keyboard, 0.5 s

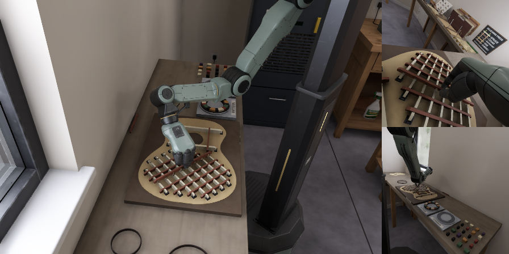R 18 806 813, 4 100 -6, 52 -7 -85, 0, tips 19 45 149, 22 66 150, 8 54 76, -14 52 68. Base. Camera 865, 3 61 79, 100 -5 0

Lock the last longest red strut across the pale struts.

> d1 f7
